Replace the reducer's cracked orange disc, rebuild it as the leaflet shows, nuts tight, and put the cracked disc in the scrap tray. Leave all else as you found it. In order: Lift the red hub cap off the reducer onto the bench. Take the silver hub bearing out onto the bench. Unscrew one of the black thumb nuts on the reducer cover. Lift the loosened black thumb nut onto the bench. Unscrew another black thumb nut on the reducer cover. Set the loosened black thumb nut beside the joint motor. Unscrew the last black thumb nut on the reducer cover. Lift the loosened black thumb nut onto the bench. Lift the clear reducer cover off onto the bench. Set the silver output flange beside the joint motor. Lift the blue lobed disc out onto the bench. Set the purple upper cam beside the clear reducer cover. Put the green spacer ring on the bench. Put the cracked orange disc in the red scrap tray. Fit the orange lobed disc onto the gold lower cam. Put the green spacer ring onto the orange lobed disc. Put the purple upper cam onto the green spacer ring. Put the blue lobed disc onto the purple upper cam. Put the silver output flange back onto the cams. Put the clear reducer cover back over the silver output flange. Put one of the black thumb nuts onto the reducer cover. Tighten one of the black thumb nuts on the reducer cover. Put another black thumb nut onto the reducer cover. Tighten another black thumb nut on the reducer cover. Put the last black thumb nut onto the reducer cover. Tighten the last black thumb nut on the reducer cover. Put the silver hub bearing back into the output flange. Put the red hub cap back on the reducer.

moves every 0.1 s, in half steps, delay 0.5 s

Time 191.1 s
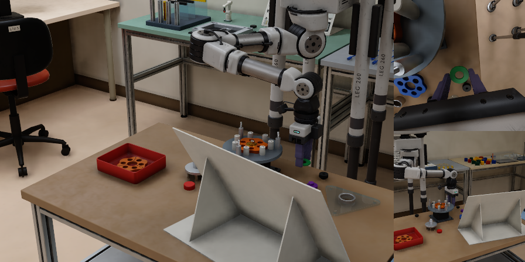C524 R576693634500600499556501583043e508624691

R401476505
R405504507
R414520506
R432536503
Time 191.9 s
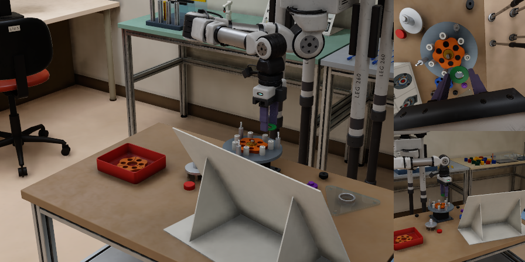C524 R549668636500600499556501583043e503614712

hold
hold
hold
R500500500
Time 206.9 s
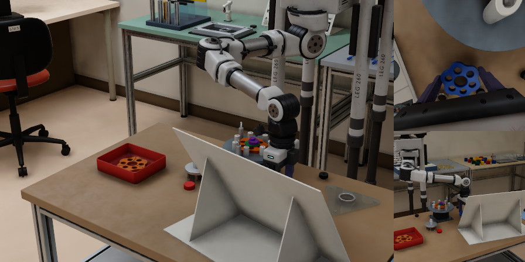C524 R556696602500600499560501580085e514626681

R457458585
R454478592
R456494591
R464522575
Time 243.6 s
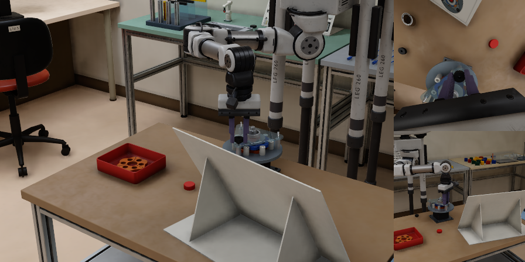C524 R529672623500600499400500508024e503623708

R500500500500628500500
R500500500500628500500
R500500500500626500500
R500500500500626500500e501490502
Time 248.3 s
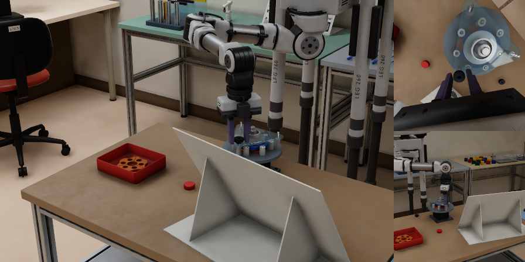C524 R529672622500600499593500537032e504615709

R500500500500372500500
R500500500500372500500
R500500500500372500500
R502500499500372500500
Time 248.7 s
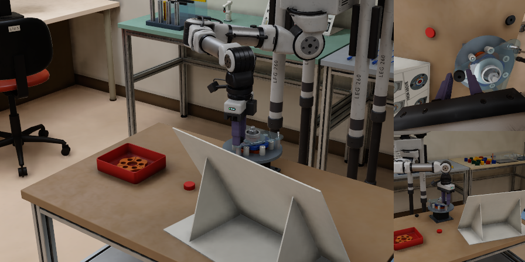C524 R529672623500600499529501596032e504619709

R500502500500372500500
R500500500500400500468
R500500500500448500500
hold
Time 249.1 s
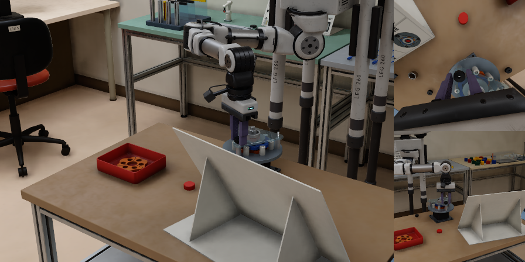C524 R529672623500600499444500583032e503621709

hold
R500500500500500500500
hold
hold
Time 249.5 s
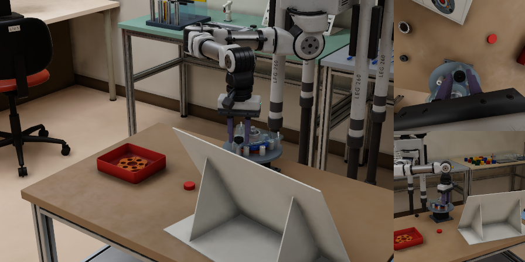C524 R529672623500600499401500513032e503623708

hold
hold
hold
hold
hold
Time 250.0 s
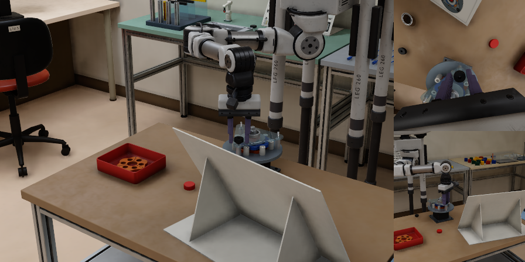C524 R529672622500600499400500506032e503624708

R500500500500550500500
R500500500500600500500e499496503
R500500500500626500500
R500500500500626500500
R500500500500628500500
R500500500500628500500
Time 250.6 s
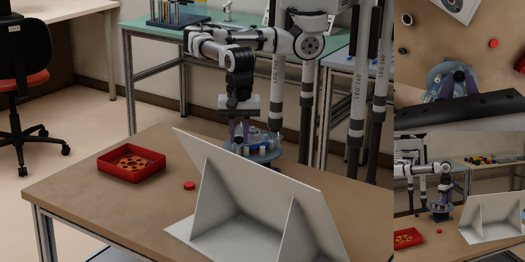C524 R529672623500600499400500506024e503623708

R502500499502628499500
R502500499502626499500e502490499
R502500499500628500500
R502500499500628500500
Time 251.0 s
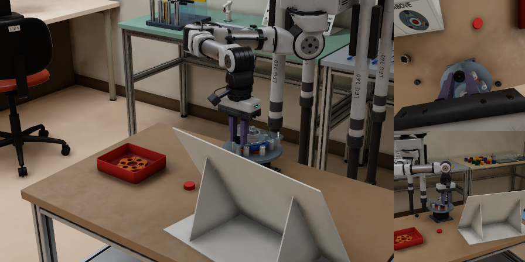C524 R529672623500600499433500574024e503622709

R502500499500628500500
R502500499499628498500
R502500499499628498500e501490502
R502500499499626498500
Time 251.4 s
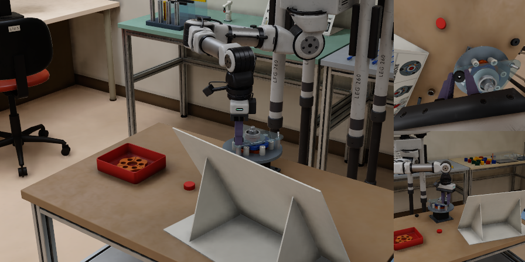C524 R529672623500600499516501599024e503619709

R502500499499626498500
R500502500499628498500
R499502498499628498500
R499500498499628498500
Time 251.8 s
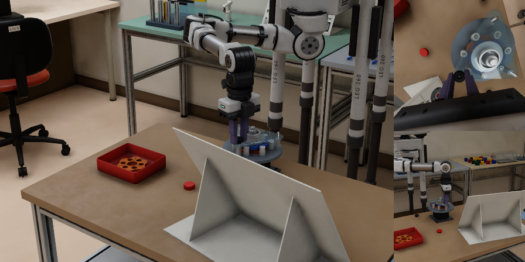C524 R529672623499600499587501549024e504615709

R499502498499628498500
R499502498499628498500
R500502500499628498500
R500502500499628498500e507478500
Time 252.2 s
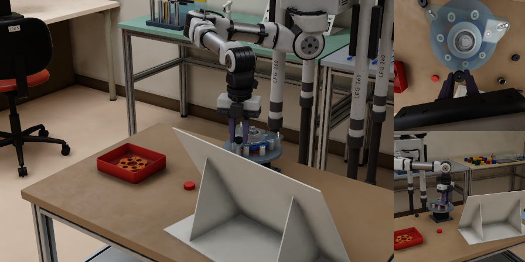C524 R529672623499600499593500462024e505612709

R500502500500628500500
R500502500500620500500
R498502501500578500500
R498502501500532500500
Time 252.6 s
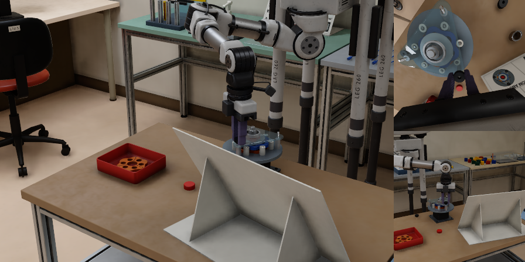C524 R529672623499600500529500404024e506606709

hold
hold
R500502500500500500510
R500502500500500500508
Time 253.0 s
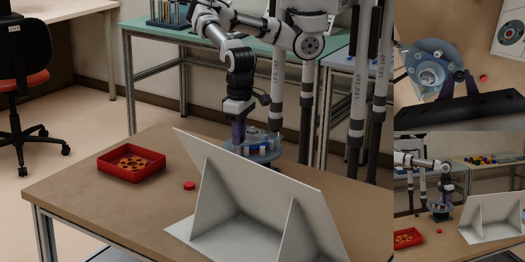C524 R529672622500600499444499417024e508601709

hold
hold
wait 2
R500498500500490500500
R500498500500450500500
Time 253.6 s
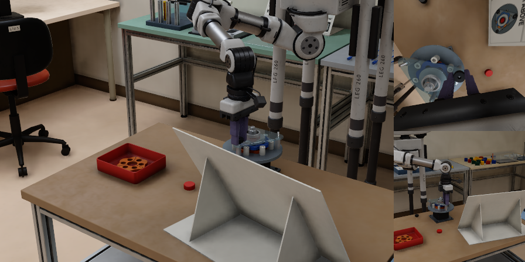C524 R529672622499600499433499426024e508600709

R500500500500404500500
R500500500500378500500
R500500500500372500500
R500500500500372500500
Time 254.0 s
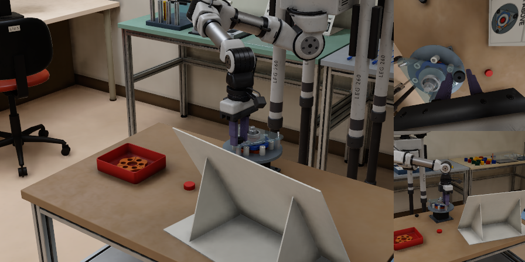C524 R529673622499600499433499426032e508600709

R500500500498372501500
R500500500500372500500e491532501
R500500500500372500500
R499502498500374500500
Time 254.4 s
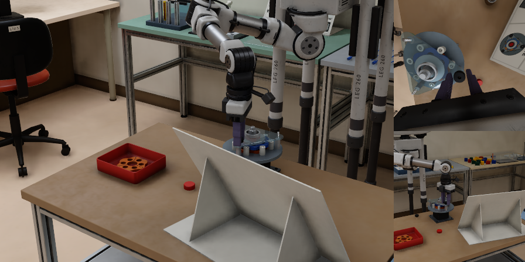C524 R529672623500600499482499402032e507604709

R500500500498374501500
R500500500498372501500
R500500500500372500500
R500500500500372500500
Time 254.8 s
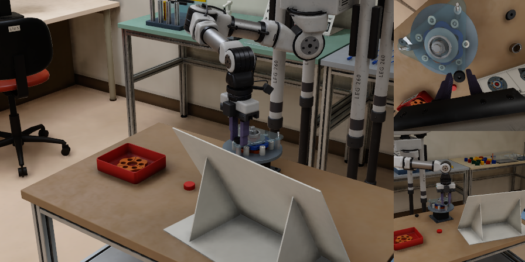C524 R529672623500600499566500425032e505609709

R500500500500372500500
R500500500500372500500
R502500499500372500500
R500500500500374500500
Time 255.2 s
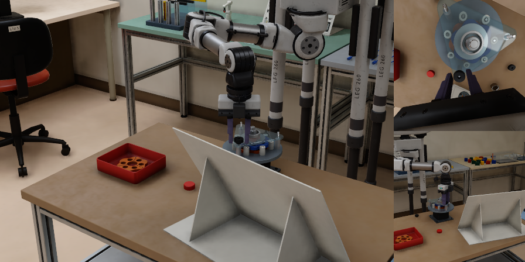C524 R529672623500600499600500504032e504614709

R500500500498374501500
R500500500498372501500
R500500500501372502500
R500500500501372502500
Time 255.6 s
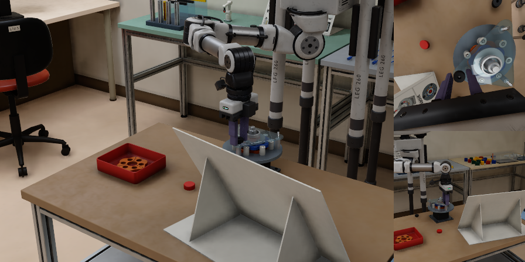C524 R529672623500600499559501581032e504618709

R500500500500372500500
R500500500500372500500
R500500500500382500468
R500500500500422500500
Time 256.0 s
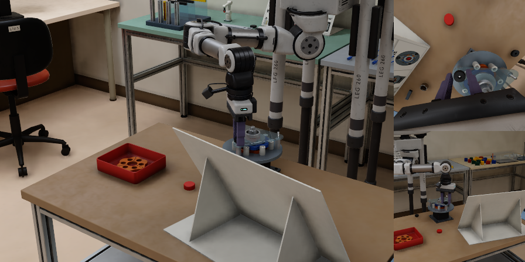C524 R529672623500600499474501597032e503621709

hold
hold
hold
hold
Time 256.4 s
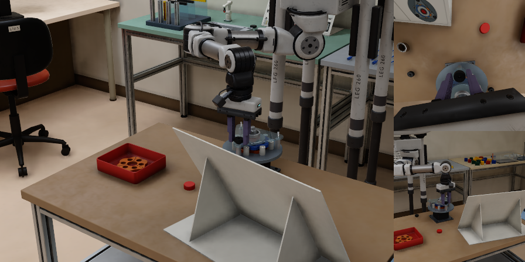C524 R529672623500600499408500540032e503623708

hold
hold
R500502500500550500500
R500502500500600500500e499498503
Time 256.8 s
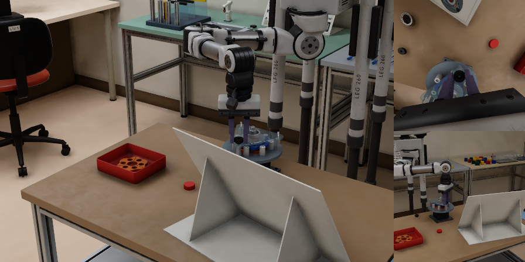C524 R529672623500600499400500506025e503624708

R500502500500624500500
R500502500500626500500
R500502500500628500500
R500502500500628500500
R502502499500628500500
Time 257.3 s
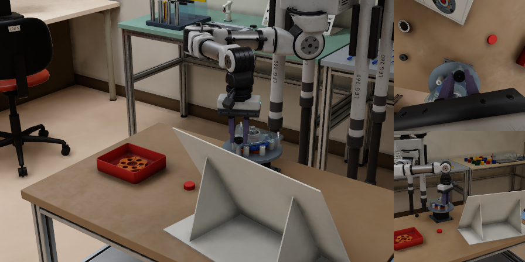C524 R529672623500600499404500528024e503623708

R502502499500628500500e502490499
R502502499499628498500
R502502499499626498500
R502502499499626498500
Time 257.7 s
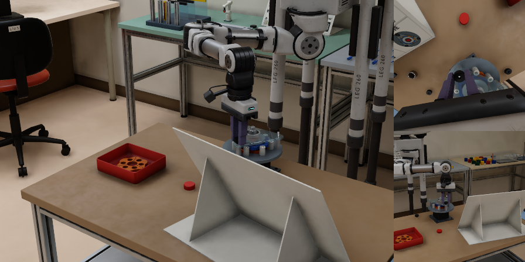C524 R529672623499600499462501592024e503621709

R502502499499628498500
R502502499499628498500e501488502
R502502499499628498500
R502502499499628498500
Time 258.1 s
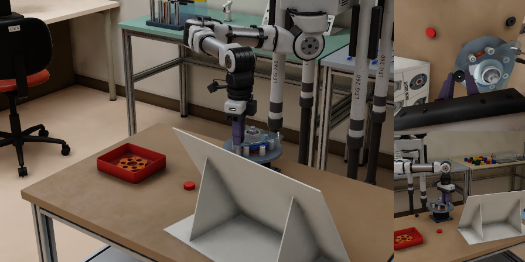C524 R529672623499600499548501588024e504619709

R500502500499628498500
R500502500499628498500
R500502500499628498500
R500502500499628498500e504484499
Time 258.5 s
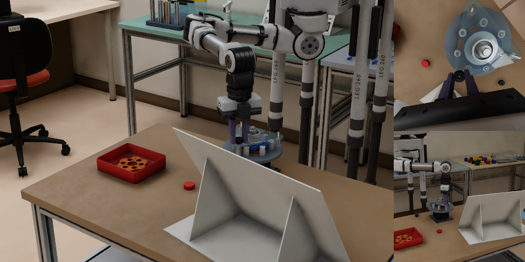C524 R529672623499600499598501517024e504615709

R500502500499628498500
R500502500499628498500
R500502500499628498500
R500502500499628498500
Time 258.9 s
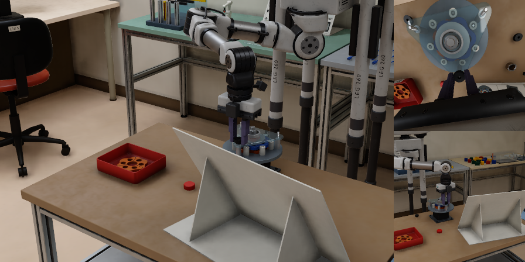C524 R529672623499600499575500434024e505611709

R500502500500618500500
R500502500500578500500
hold
hold
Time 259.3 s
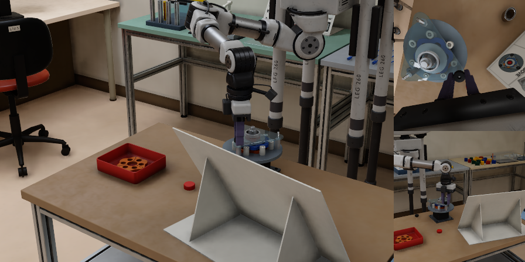C524 R529672623499600499495499400024e506606709

R500502500500500500500
hold
R500502500500500500510
R500502500500498500508
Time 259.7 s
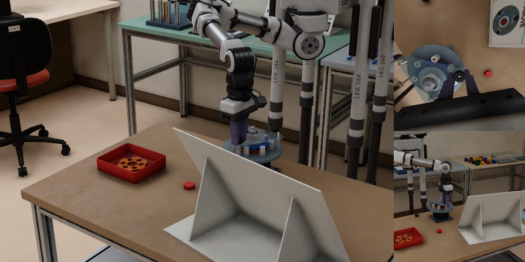C524 R529672622500600499433499426024e508601709

hold
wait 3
R500498500500492500500
R500498500500450500500
R500500500500404500500e489530502
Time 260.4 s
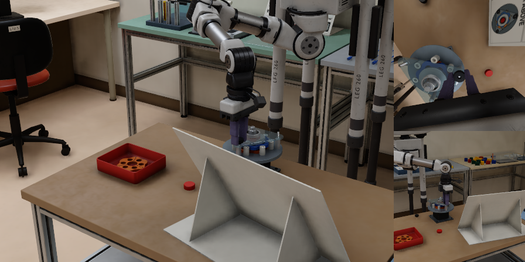C524 R529673622500600499433499426025e508600709

R499500498500378500500
R499500498500374500500
R500500500498372501500
R500502500498372501500
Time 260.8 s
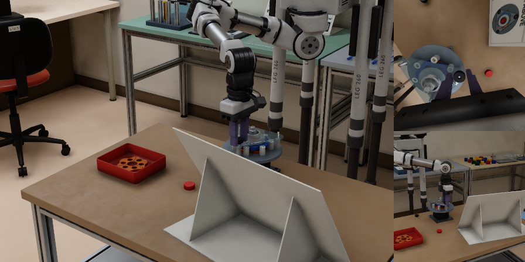C524 R529673623500600499434499425032e508601709

R498500501500372500500
R500500500500372500500
R500500500500372500500
R500500500498372501500
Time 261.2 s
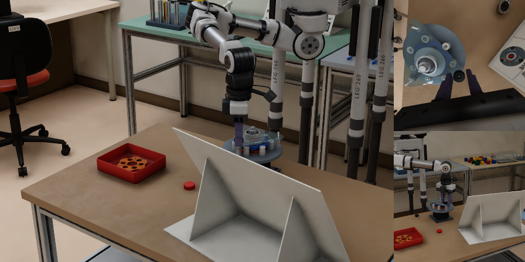C524 R529673622500600500504500400032e506606709

R500500500498372501500
R501500502500374500500
R502500499500374500500
R499500498500372500500
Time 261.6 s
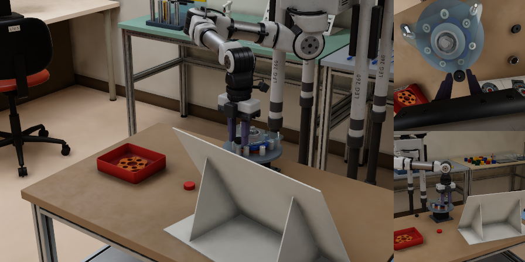C524 R529673623500600499581500441032e505611709

R500502500500372500500
R500500500500372500500
R500500500498372501500
R500500500498372501500
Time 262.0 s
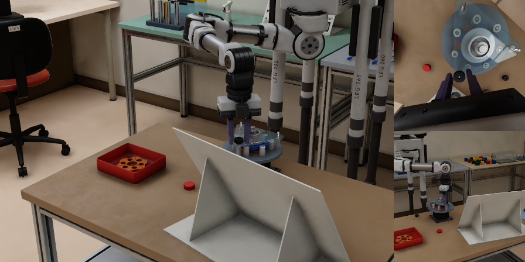C524 R529673623500600499597500526032e504615709

R500500500501374502500
R500500500501374502500
R500500500500372500500
R500500500500372500500
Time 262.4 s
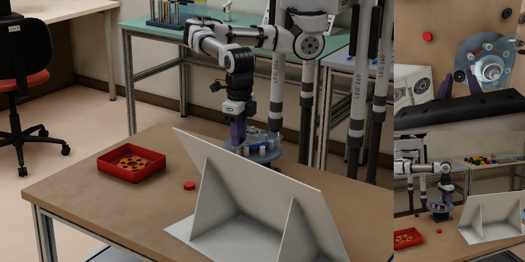C524 R529673623500600499540500592032e504619709

R500500500500372500500
R500500500500380500468
R500500500500422500500
hold
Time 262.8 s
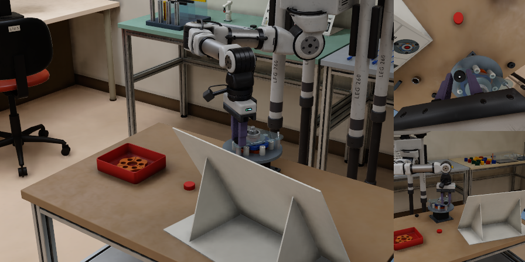C524 R529673622499600499454500589032e503621708

hold
R500500500500500500500
hold
hold
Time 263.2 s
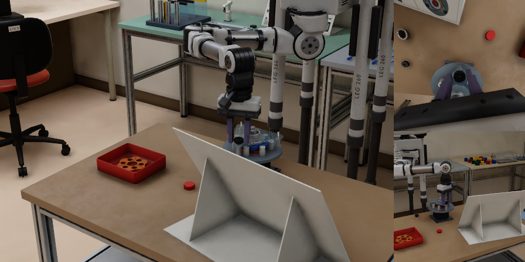C524 R529673623500600499402500520032e503623708

hold
R500500500500544500500e501504497
R500500500500590500500
R500500500500612500500
R500500500500612500500
R500500500500614500500
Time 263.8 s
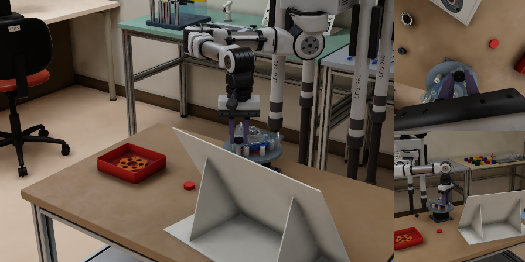C524 R529673622500600499400500506024e503624708

R500500500500614500500
R500500500500614500500
R502502499500614500500e500496500
R502502499500614500500
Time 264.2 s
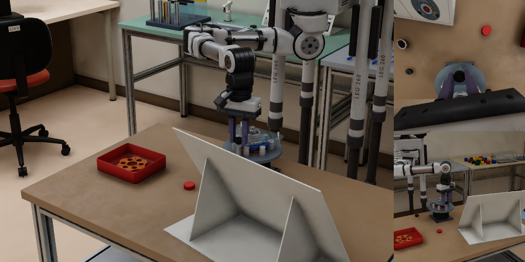C524 R529673623500600499415500553024e503623708

R502502499499614498500
R502502499499614498500
R502502499499614498500
R502502499499614498500
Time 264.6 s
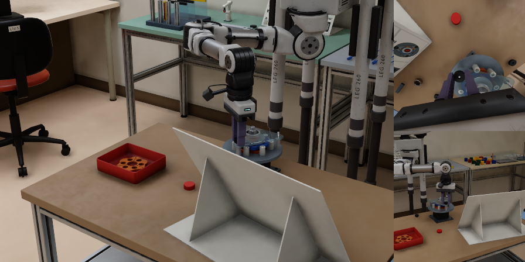C524 R529673623499600499479501598024e503620709

R502502499499614498500
R501502497499614498500
R501502497499614498500
R501502497499614498500
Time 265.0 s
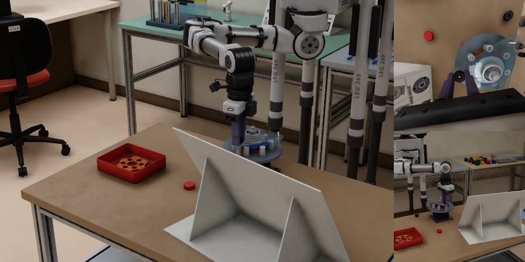C524 R529673623499600499555501583024e503619709

R499502498499608498500
R499502498499586498500
R499502498499560498500e501498502
R499502498499546498500
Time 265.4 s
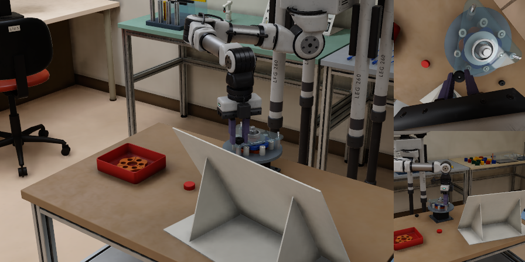C524 R529673623499600499598501518024e504615709

R499502498499542498500
R499502498499542498500
R499502498499542498500
R499502498500534500500
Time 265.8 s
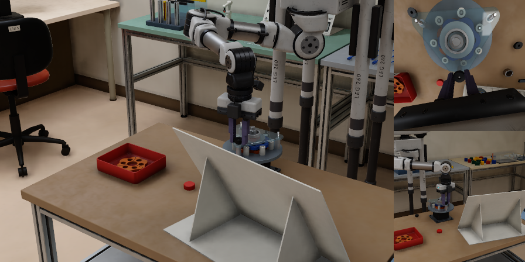C524 R529673623499600500586500448024e505611709

R500502500500522500500
R500502500500516500500
R500502500500516500500
R500502500500516500500
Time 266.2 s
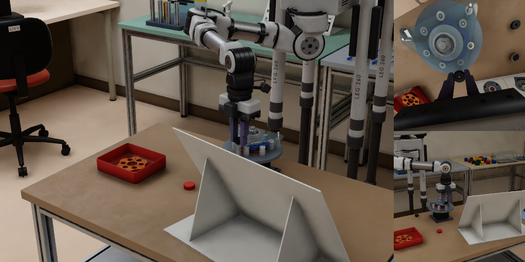C524 R529673623500600500566500425024e505611709

R500502500500516500500
R500502500500516500500
R500502500500516500500
R500502500500516500500
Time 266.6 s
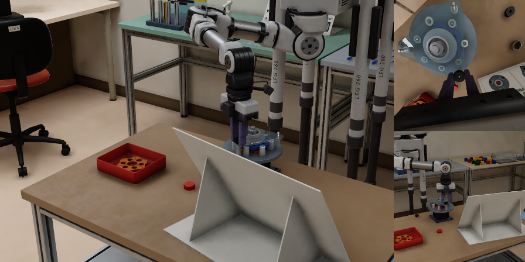C524 R529673623500600499552500415024e505610709

R500502500500516500500
R500502500500516500500
R500500500500496500500
hold
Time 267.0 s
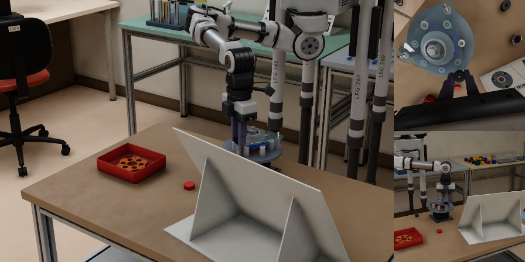C524 R529673623500600499543500410024e505609709

hold
hold
hold
R500500500500498500512
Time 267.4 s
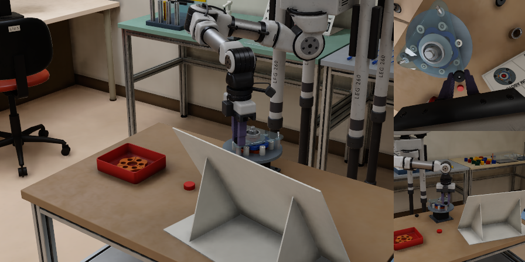C524 R529673623499600499534499406024e506608709

hold
hold
hold
hold
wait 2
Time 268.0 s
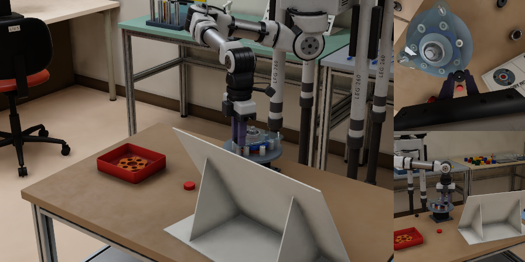C524 R529673623499600499538500407024e505608709

hold
R498476501
R500454507500496500503
R498450533500472500500
R497466560500444500500
R495484588500418500500
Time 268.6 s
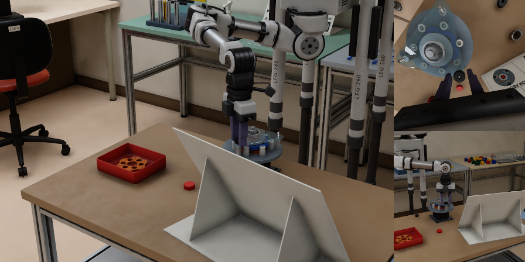C524 R529673623500600499538499408036e505608709

R495496605500404500500
R493504614502396499500
R493508614502394499500
R495516613500394500500
